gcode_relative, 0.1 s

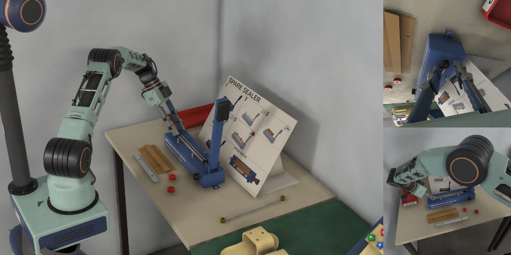R 564 339 882, 29 -45 -85, 85 53 1, 31. Camera -348 -1347 1979, 44 75 -50, 87 -50 0

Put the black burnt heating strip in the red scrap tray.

G91 G1 X0.0 Y0.0 Z0.0 A0.0 B0.0 C-0.2 S0.2
